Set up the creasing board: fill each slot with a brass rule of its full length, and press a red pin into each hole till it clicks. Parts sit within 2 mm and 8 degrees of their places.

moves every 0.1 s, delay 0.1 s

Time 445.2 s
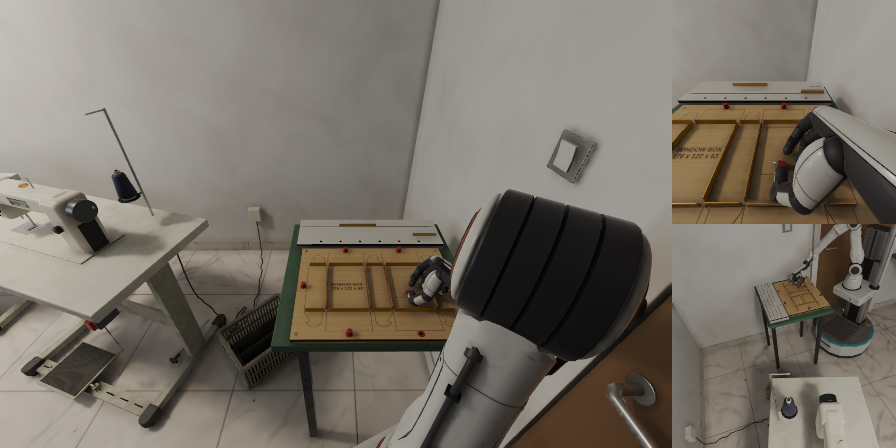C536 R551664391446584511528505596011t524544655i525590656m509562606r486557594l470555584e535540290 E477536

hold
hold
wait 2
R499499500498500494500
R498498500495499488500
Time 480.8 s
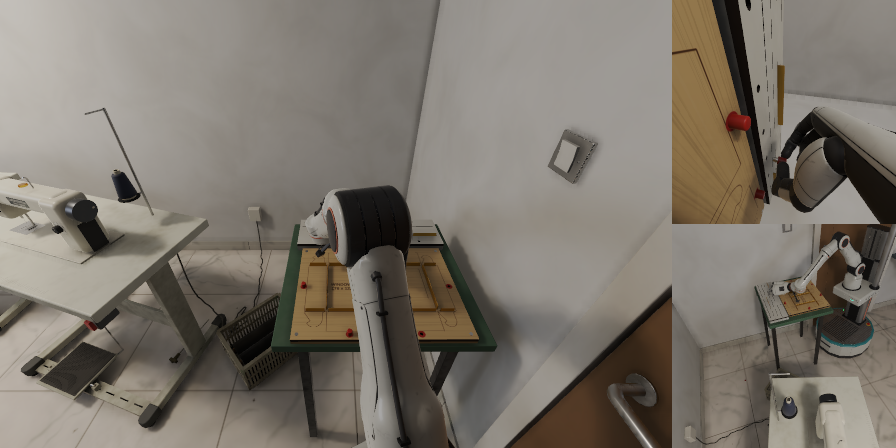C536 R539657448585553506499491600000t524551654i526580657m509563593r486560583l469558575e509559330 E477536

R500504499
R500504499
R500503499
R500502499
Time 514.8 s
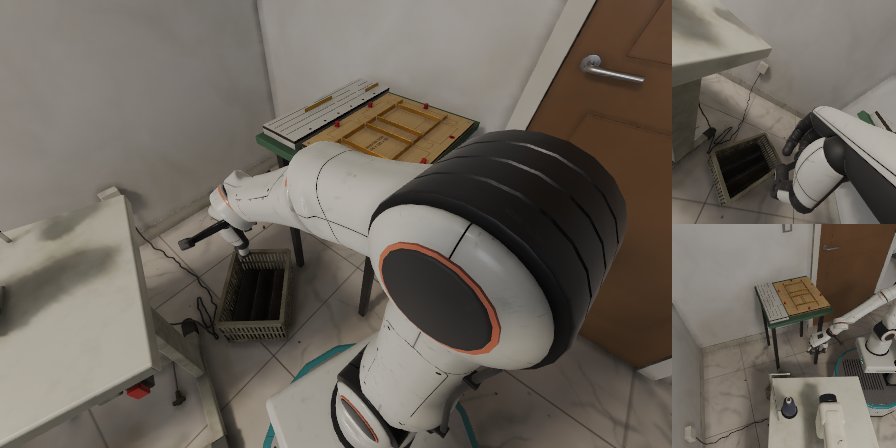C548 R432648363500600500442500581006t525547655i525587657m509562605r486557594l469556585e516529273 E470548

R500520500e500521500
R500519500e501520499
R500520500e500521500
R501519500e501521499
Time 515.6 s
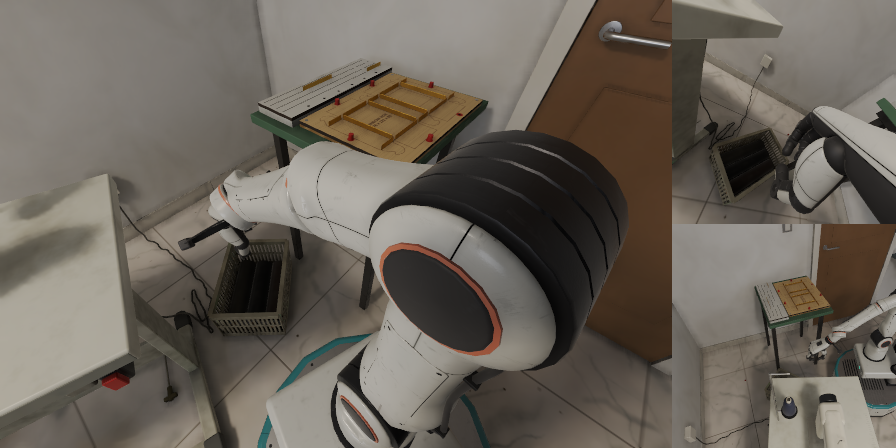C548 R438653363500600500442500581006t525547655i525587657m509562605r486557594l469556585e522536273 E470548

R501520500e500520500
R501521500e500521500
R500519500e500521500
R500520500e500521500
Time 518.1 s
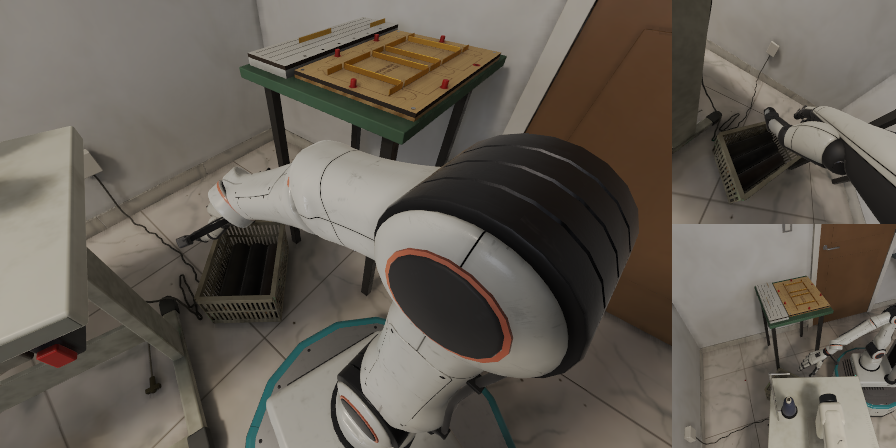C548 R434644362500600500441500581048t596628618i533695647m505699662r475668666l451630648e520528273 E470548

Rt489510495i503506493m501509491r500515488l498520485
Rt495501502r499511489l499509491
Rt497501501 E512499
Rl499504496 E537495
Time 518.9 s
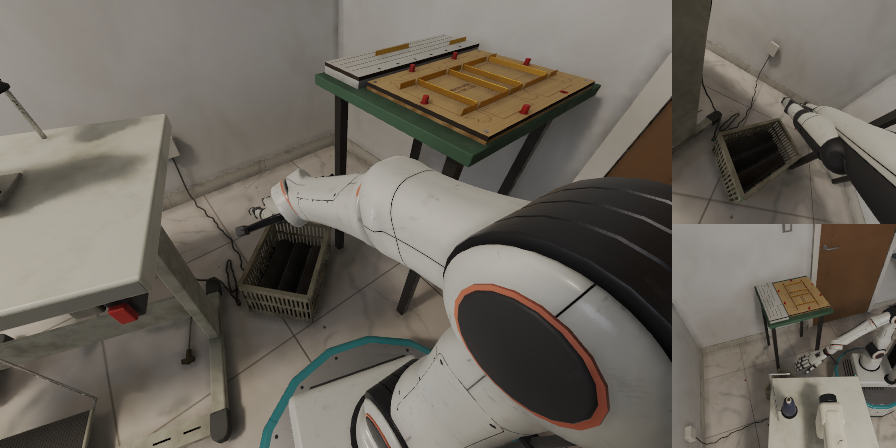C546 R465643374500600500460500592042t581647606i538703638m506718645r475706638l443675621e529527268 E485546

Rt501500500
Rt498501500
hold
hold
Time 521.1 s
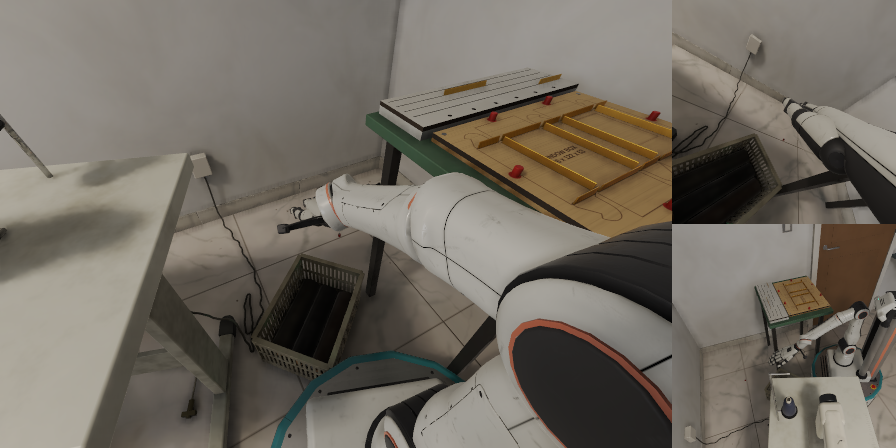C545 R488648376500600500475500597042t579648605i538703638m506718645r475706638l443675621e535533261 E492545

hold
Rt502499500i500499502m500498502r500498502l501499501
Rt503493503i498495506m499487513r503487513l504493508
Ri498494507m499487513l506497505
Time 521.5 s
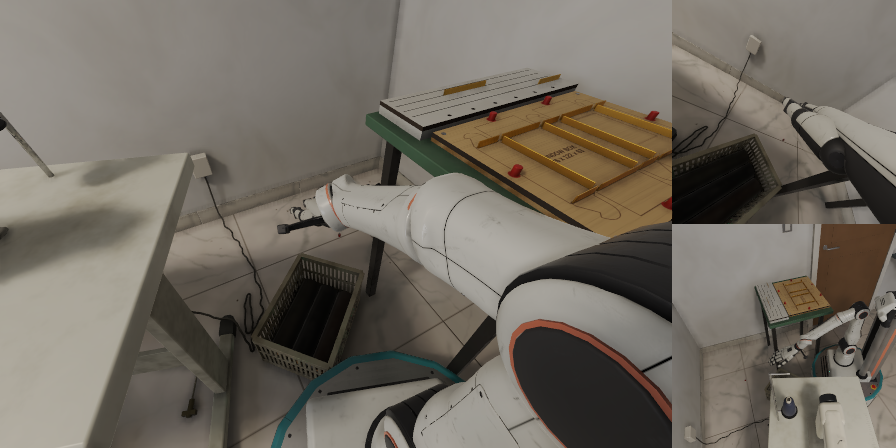C545 R488648376500600500475500597041t580646606i537702640m506714650r475702643l445673624e535532262 E492545

Rt503493502i498492508m500487511r502488511l506497504
Rt502494499i499493507m500492506l504496504
Rt502494498i499494507m500494504
Rt502493498i499494506m500493504l501496504
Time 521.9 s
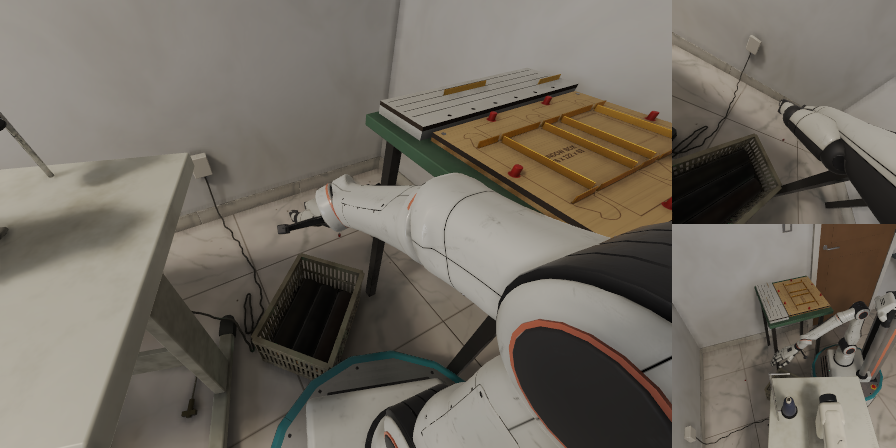C545 R488648376500600500475500597037t582638607i536693649m506700661r478690653l451668629e535533262 E492545

Rt501492498l501496504
Rt504490501m500494503l501496504
Rt507489502i500499501m500496502l501496504
Rt507492503l500495504
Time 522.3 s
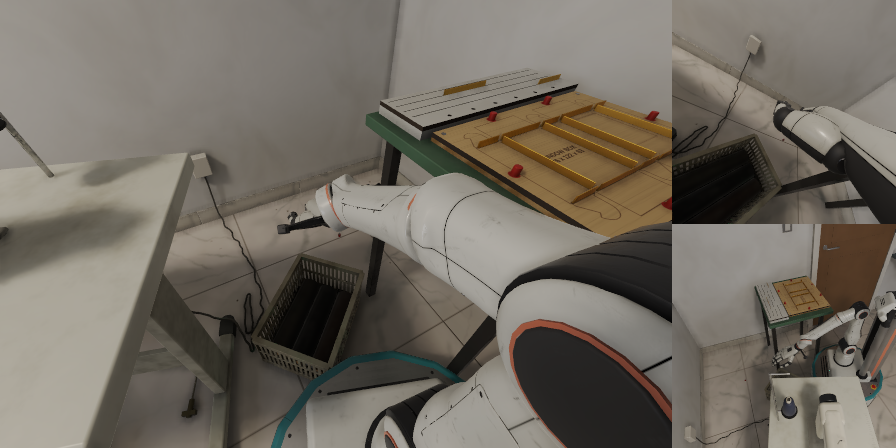C545 R488648376500600500475500597043t586626607i535688654m506692666r478690653l452662635e535533262 E492545

Rt504495503l501495505
Rt501498503l501494505
Rt517489505l501495504
Rt525473516l501492506
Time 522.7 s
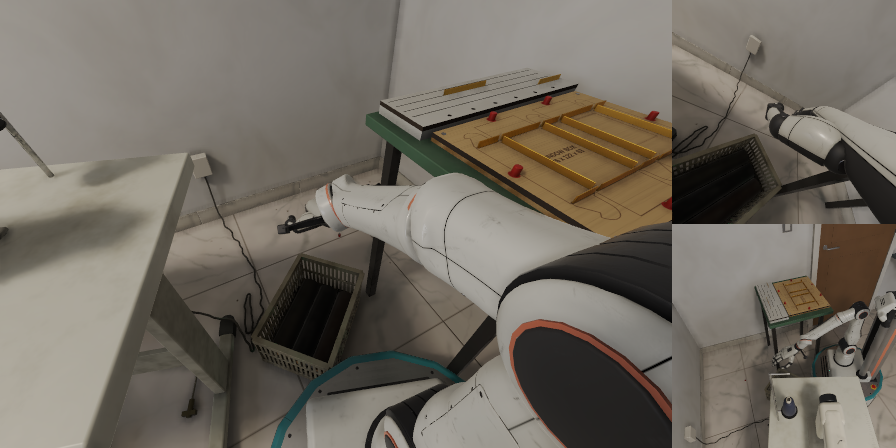C545 R488648376500600500475500597048t591620610i535688654m506691666r478690653l453656640e535533262 E492545

Rt520474515l501492505
Rt513475512l501493505
Rt508478509
Rt507480507
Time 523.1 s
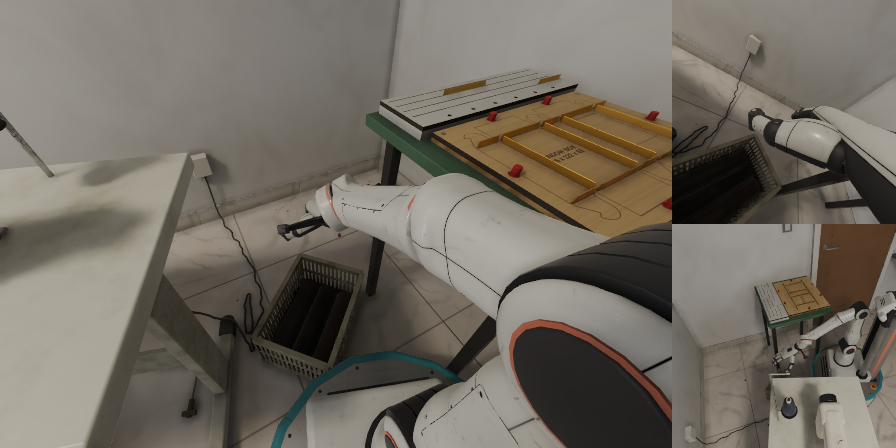C545 R488648376500600500475500597079t616589627i535688654m506691666r478690653l454647646e535533262 E492545

Rt504482506
Rt502485504
Rt502485503
Rt502485503
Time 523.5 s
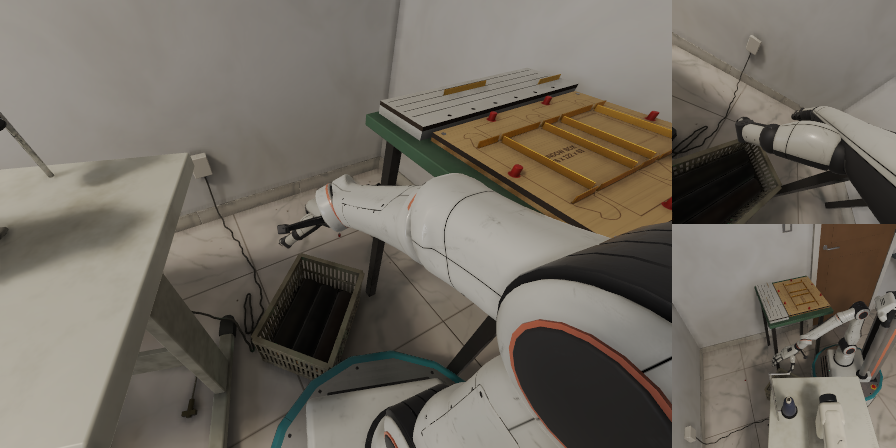C545 R488648376500600500475500597102t621566635i535688654m506691666r478690653l455644647e535533262 E492545

Rt502485502
Rt501485502
Rt501485502
R500499501t501486501
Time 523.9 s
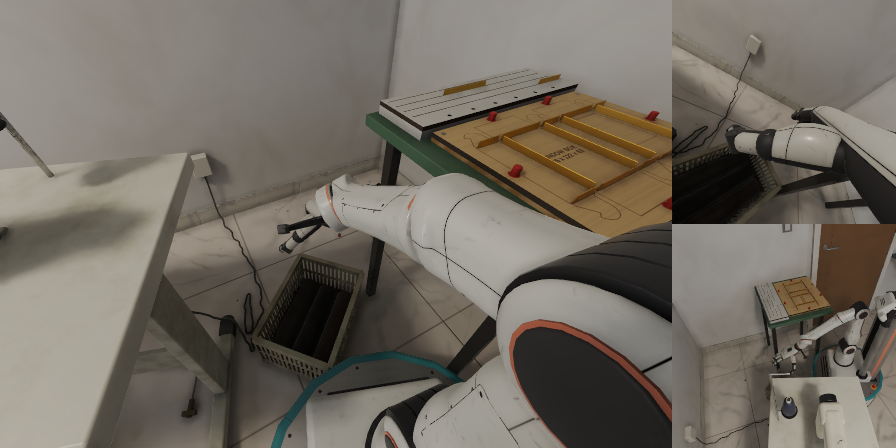C545 R488648376500600500475500597123t624545638i535688654m506691666r478690653l455644647e535533262 E492545

R498500505t500490502
R495501511t498494502
R491502520499501501500t497497503
R489503527t497498503
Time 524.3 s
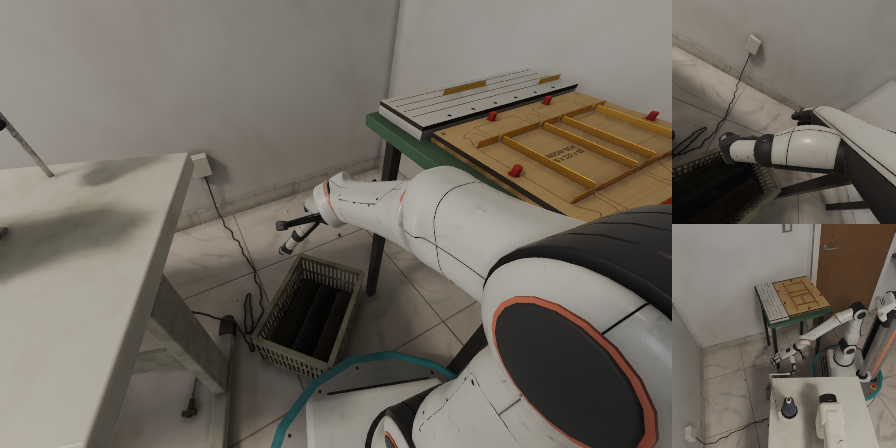C545 R486649381500600499476501597133t622535641i535688654m506691666r478690653l455644647e533532267 E492545

R488506530499501501500t497499503
R487507531500501502500t497499503
R487508531500502502500t497499503
R487509532t497499503
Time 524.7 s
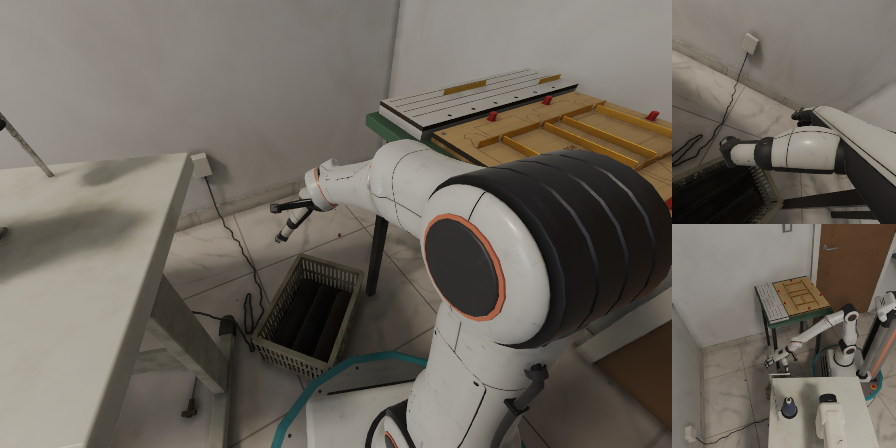C545 R480652395498600497477503597135t618533645i535688654m506691666r478690653l455644647e527534282 E492545

R487510532501501502500t497499503
R488511532501501502500t497498503
R489513532501502502500t497498503
R488514532t497498503
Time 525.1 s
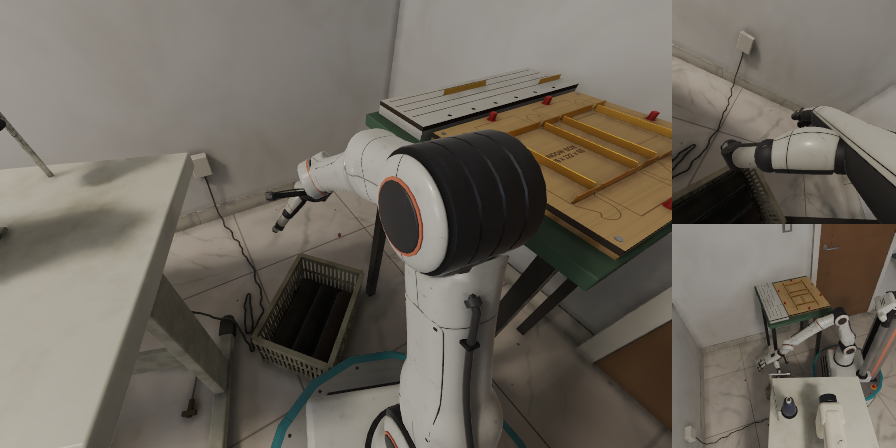C545 R474658409497600496479503598136t615531649i535688654m506691666r478690653l455644647e521540297 E492545

R489515532502502502500t497498502
R489515533t497498502
R490517534502502502500t497499502
R490517533t497500502
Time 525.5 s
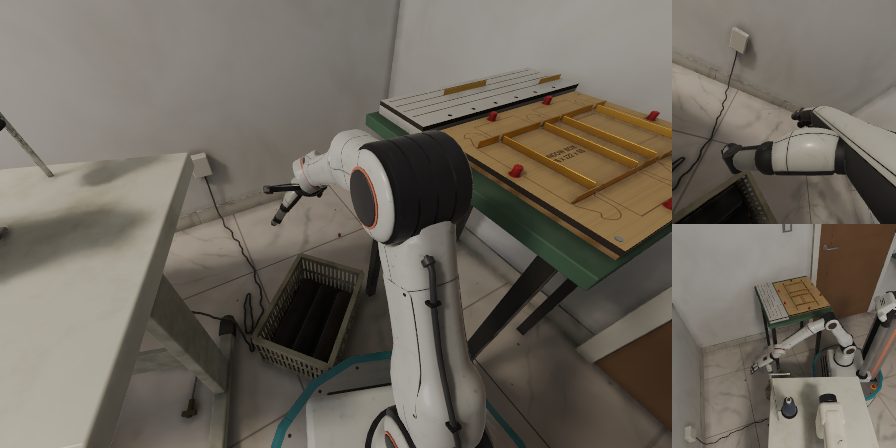C545 R468665423495600496481503598136t611529652i535688654m506691666r478690653l455644647e516547311 E492545

R491519534503502502500t497500502
R491519535503502502500t497500502
R492520534503502502500t497500502
R493521535504502502500t497500502
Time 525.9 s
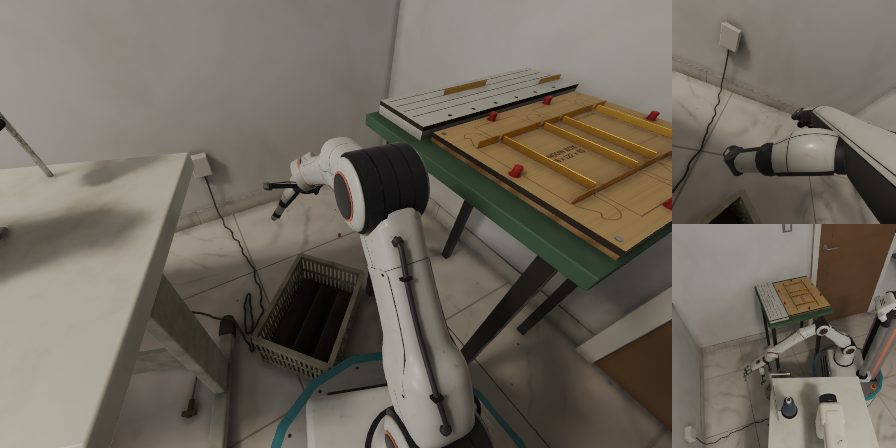C545 R464675438493600498484501599136t607529654i535688654m506691666r478690653l455644647e511559324 E492545

R494522534504502502500t497499502
R495522534504502502500
R497522532504502502500t498499502
R499523532504502502500t498499502
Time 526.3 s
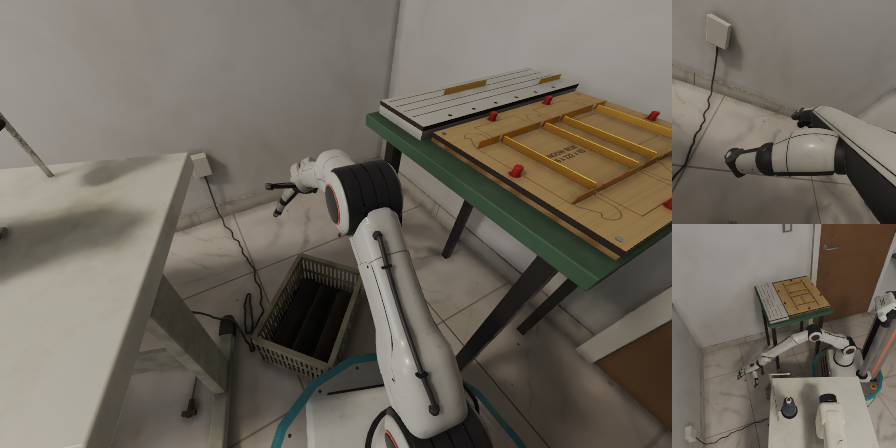C545 R461686453490600501487497599136t604528656i535688654m506691666r478690653l455644647e508573334 E492545

R501524530504502502500t498498502
R502525528504502502500t499496502
R504526525504502502500t499494502
R506526522504502502500t499495501
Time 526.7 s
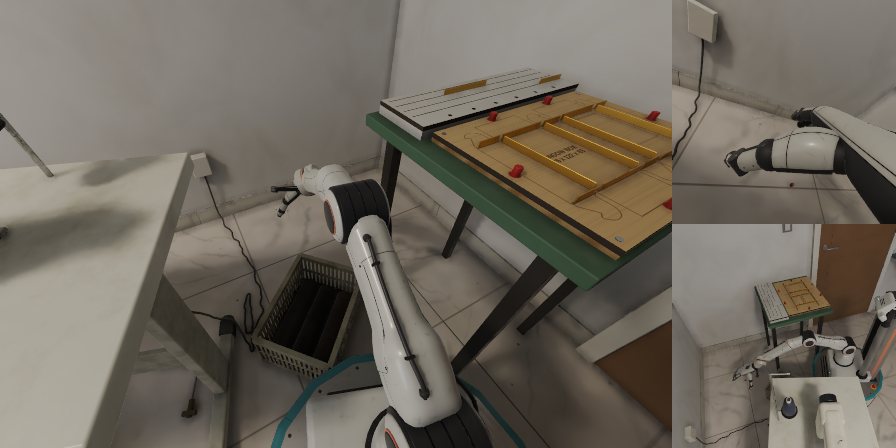C545 R461696464488599504489495599136t602524659i535688654m506691666r478690653l455644647e508584341 E492545

R508527519503502501500t499496501
R509527516502503501500t498499501
R512528513t498495501
R514530510501502500500t478482509
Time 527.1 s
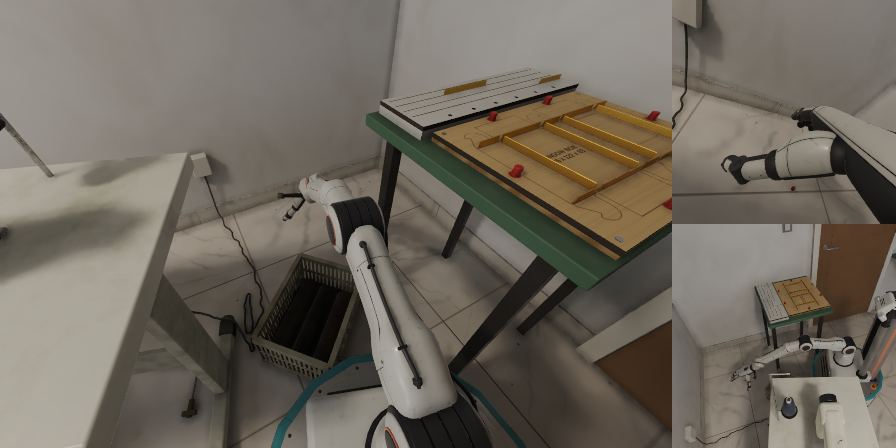C545 R464709472487599506492493599136t601519661i535688654m506691666r478690653l455641649e508599346 E492545

R515529506501503500500t473482511
R516529503500503500500t471485510
R518530500499502500500t470491507
R519531497498502500500t472495505
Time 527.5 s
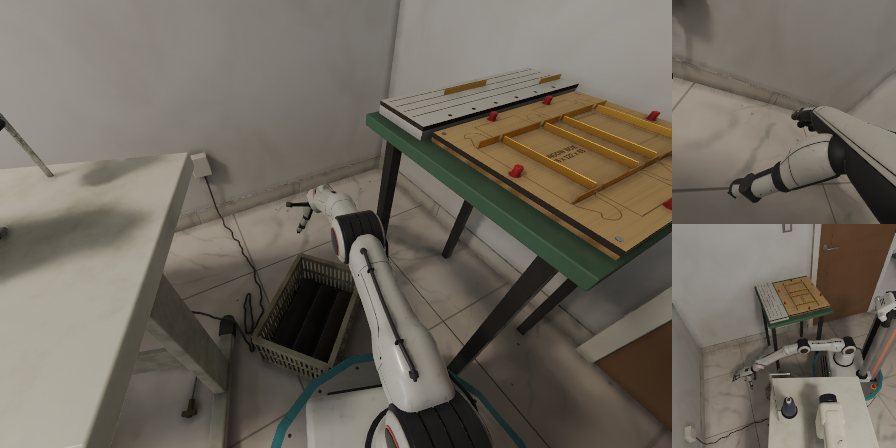C545 R471722474488599506496494600136t570500673i535688654m506691666r478690653l456641649e510610349 E492545

R520531495498502500500t474500503
R520531494498503500500t474503502
R520530492497503499500t472504501
R521530490496502499500t479502500
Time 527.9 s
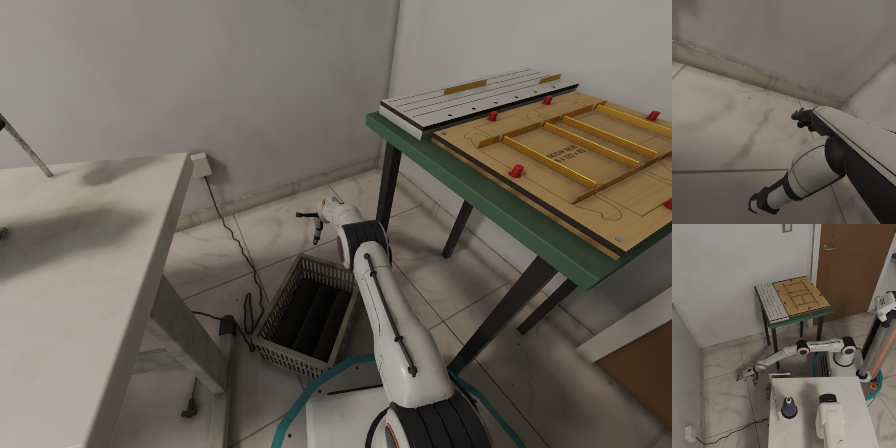C545 R480737471488599502499498600136t533498678i535688654m506691666r478690653l456641649e513619351 E492545

R522530489496502499500
R520529488496502500500
R515522490497502500500
R510513494
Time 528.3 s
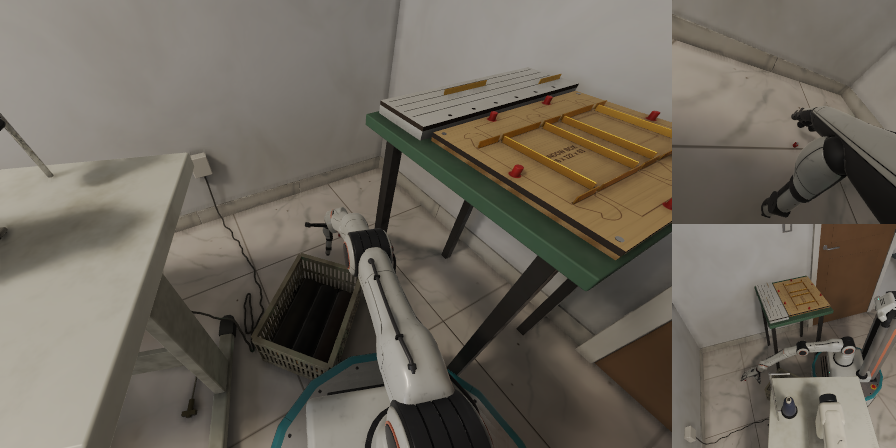C545 R489750466489599496502505600136t517500678i535688654m506691666r478690654l456641649e516626351 E492545

R505505497
hold
hold
hold
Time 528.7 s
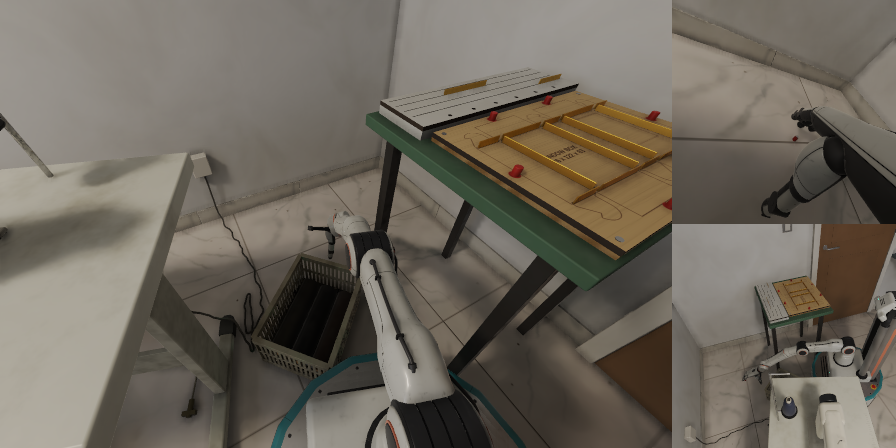C545 R491753465489599495503505600136t517500678i535688654m506691666r478690653l456641649e517627352 E492545

hold
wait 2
R499499500
hold
hold
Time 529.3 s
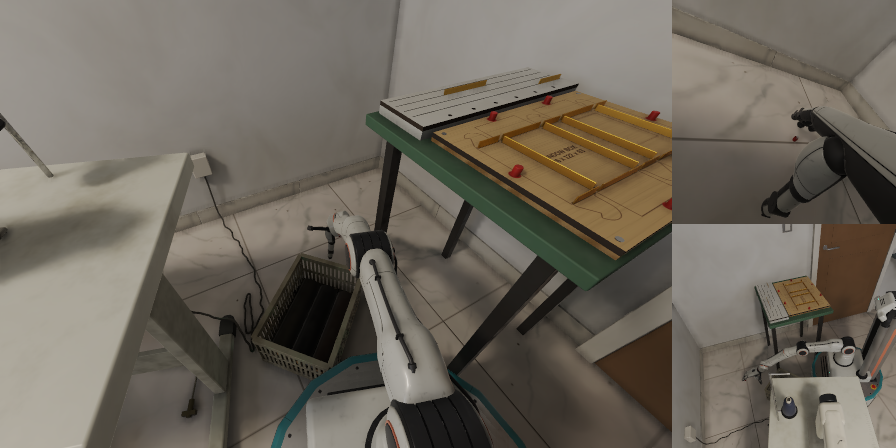C545 R490753465489599495503505600136t517500678i535688654m506691666r478690654l456641649e517627352 E492545

hold
Rt501481496i499491507r502489507
Rt503489498
Rt501498499i499491507r501491506
Rt499525504i499494504
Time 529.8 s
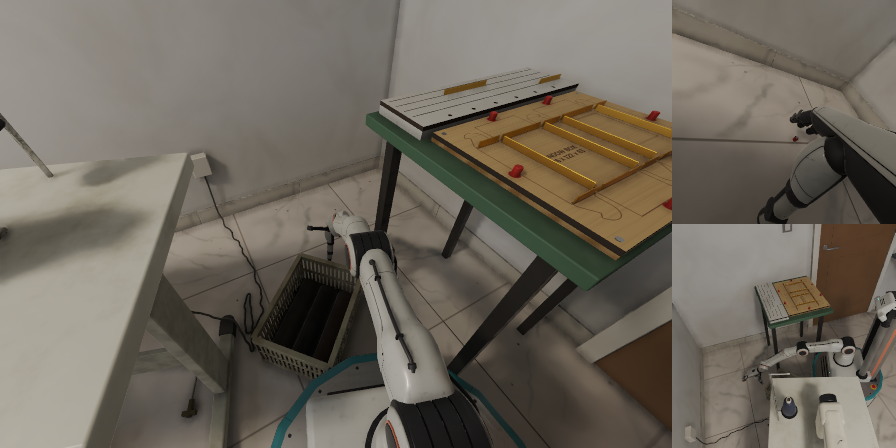C545 R490753465489599495503505600136t519489676i534679661m506691666r479679660l456641649e517627352 E492545

Rt496534505
Rt499538503
Rt504542498
Rt507541495
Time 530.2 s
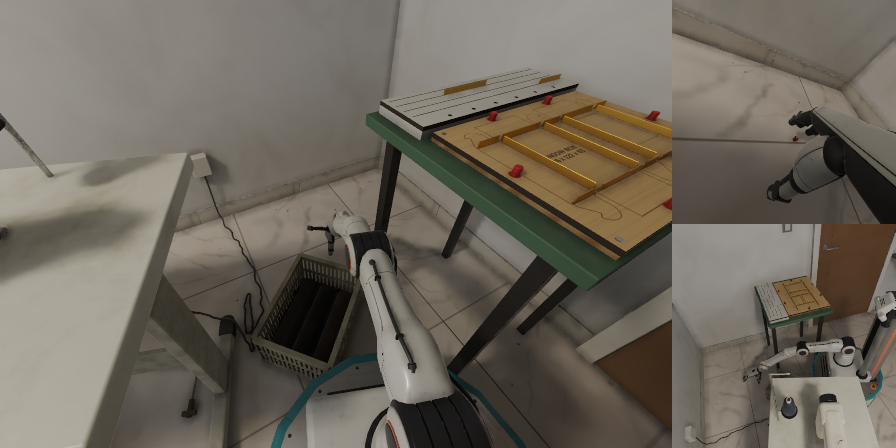C545 R490753465489599495503505600134t516528681i533675664m506691666r479678661l456641649e517627352 E492545

Rt508540490
Rt507536488
Rt506529487
Rt505523487
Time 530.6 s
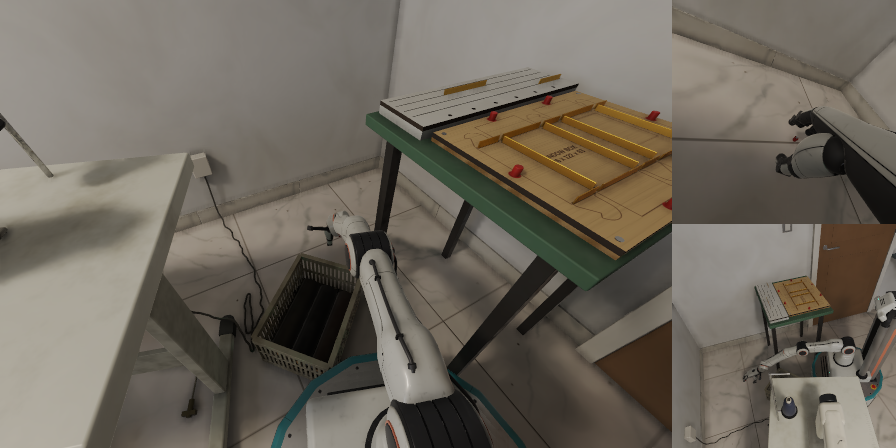C545 R490753465489599495503505600078t527583667i533675664m506691666r479678661l456641649e517627352 E492545

Rt504517488
R502501501t503513489
R503504502501500500500t504510490
R505508503502500500500t504506492
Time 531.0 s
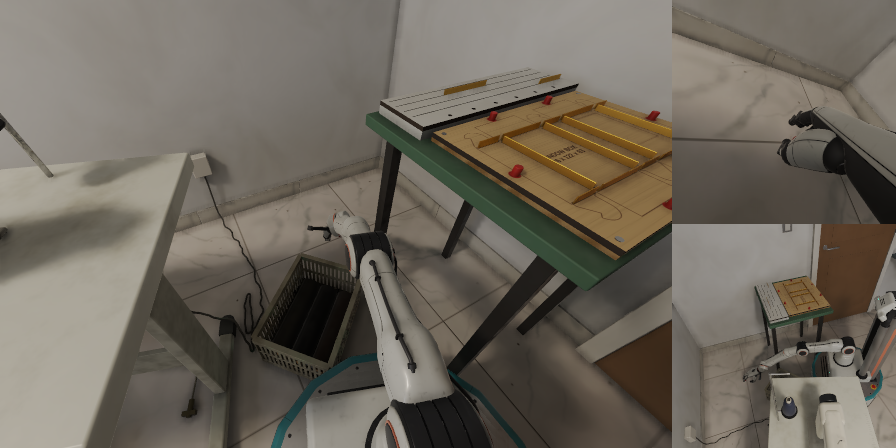C545 R491753465489599495503505600060t532601654i533675664m506691666r479678661l455645647e517628352 E492545

R506509504502499500500t504503495
R507510504502499500500t505501497
R506509504503500500500t505500499
R506509504503500500500t505499502
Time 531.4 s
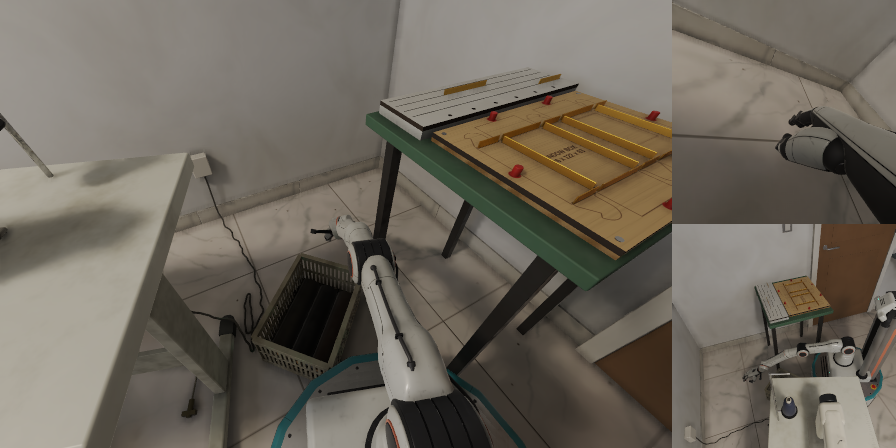C545 R493758467489599499502502600056t539605647i533675664m506691666r479678661l454645647e519635351 E492545

R506508504503500500500t505497503
R505507503t506495504
R504504503502500500500t506494505
R502502501t506496504
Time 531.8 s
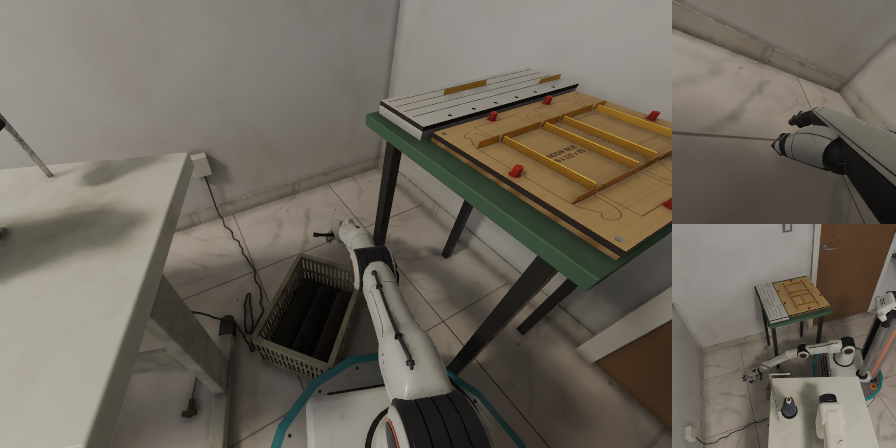C545 R496762469489599501502499600061t546600652i533675664m506691666r479678661l454645647e520640350 E492545

Rt505497503
Rt505497502
Rt505498501
Rt507491505
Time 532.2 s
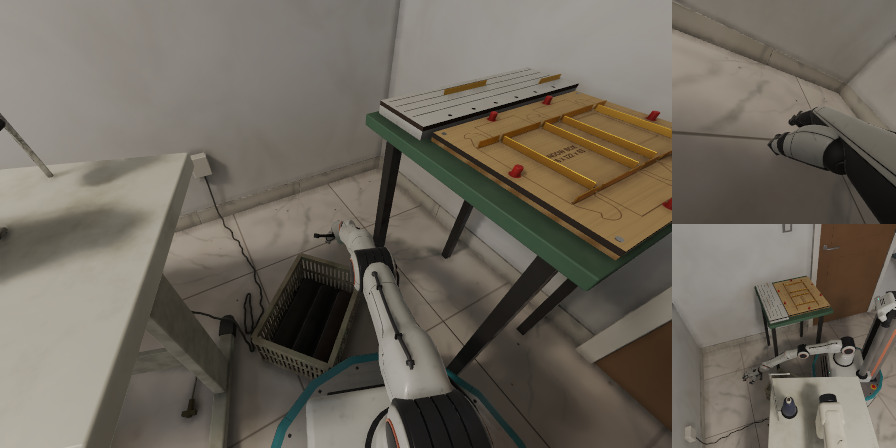C545 R496762469489599502502498600065t552597655i533675664m506691666r479678661l454645647e520641350 E492545

Rt507490505
Rt507490505
Rt507490505
Rt506489505
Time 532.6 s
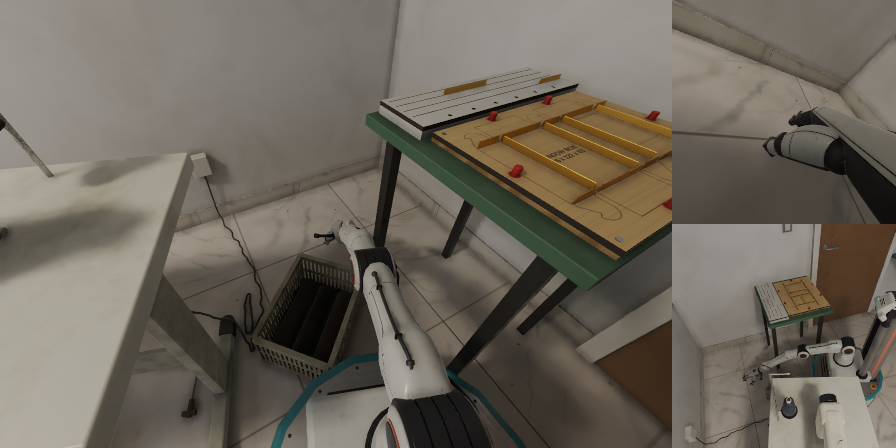C545 R496762469489599502502498600077t562584662i533675664m506691666r479678661l454645647e520640350 E492545

Rt509475510
Rt511463510
Rt509462508
Rt506460503
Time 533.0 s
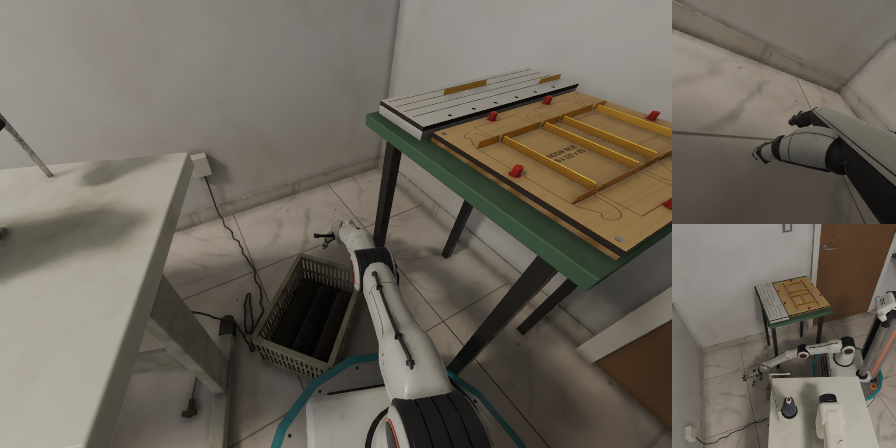C545 R496762469489599502502498600114t574547673i533675664m506691666r479678661l454645647e520640350 E492545

Rt503460499
Rt500460497
Rt498461493
Rt496461490
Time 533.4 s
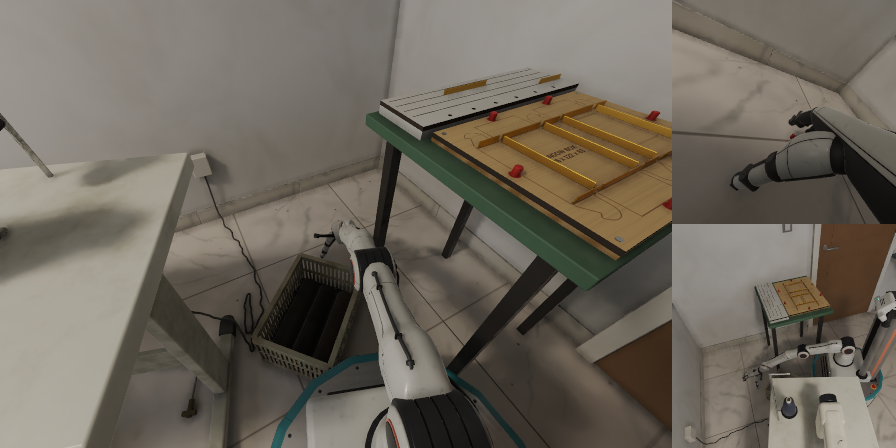C545 R496762469489599502502498600136t576498671i533675664m506691666r479678661l454642649e520640350 E492545

Rt484464491
Rt477472493
Rt476483496
Rt476491498
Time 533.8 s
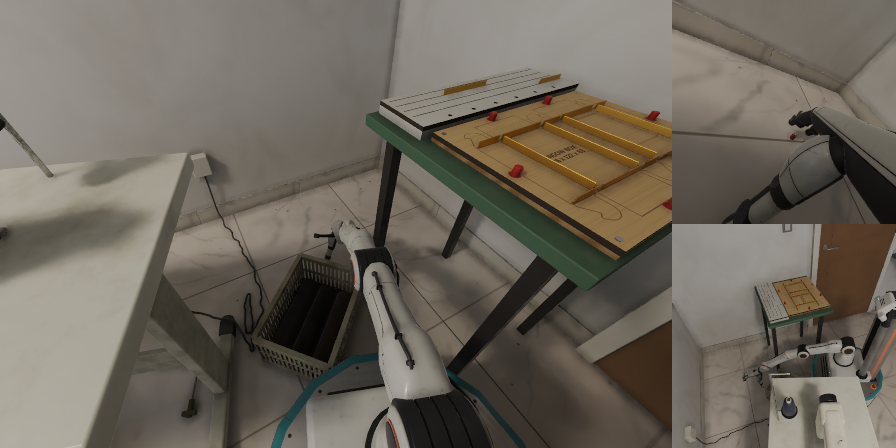C545 R496762469489599502502498600136t556460662i533675664m506691666r479678661l456641649e520640350 E492545

Rt474497500
Rt478499500
hold
hold
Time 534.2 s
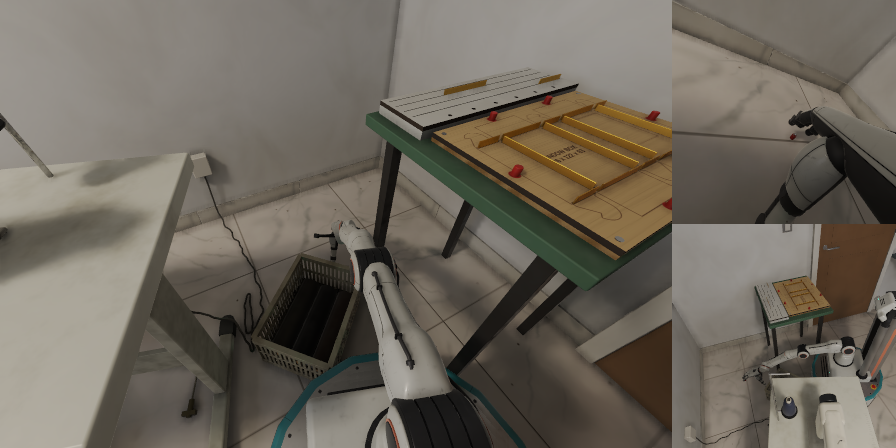C545 R496762469489599502502498600136t525455662i533675664m506691666r479678661l456641649e520640350 E492545

hold
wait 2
R500501499
R500503499
R499505499500499500500
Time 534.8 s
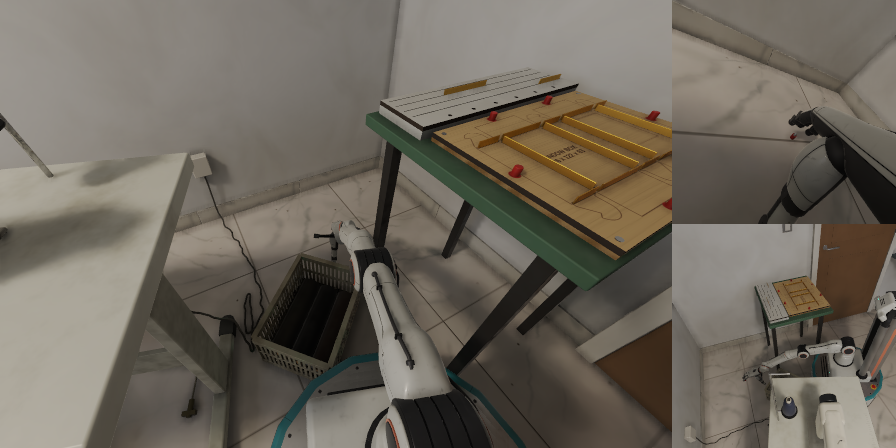C545 R496763469489599502502498600136t524455662i533675664m506691666r479678661l456641649e520642350 E492545

R499505499
R500504499500500500500
R500504499
R500504499
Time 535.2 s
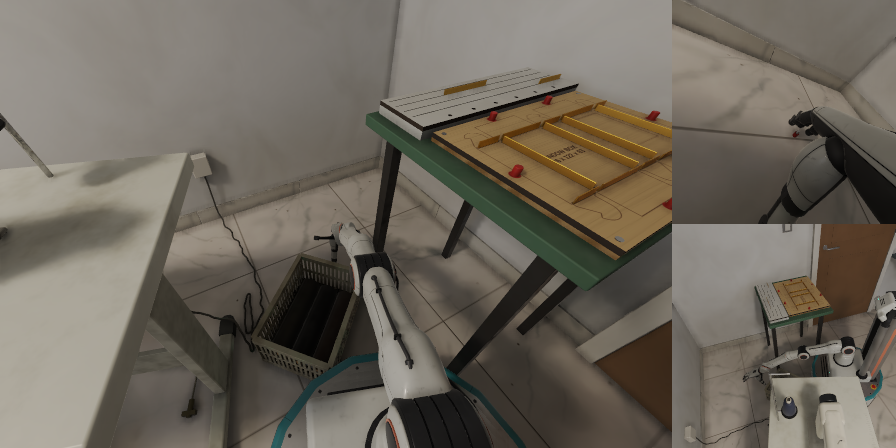C545 R496765469490599501501499600136t524455662i533675664m506691666r479678661l456641649e520644349 E492545

R500504498500500500500
R501503497499500500500
R501503496
R501502496
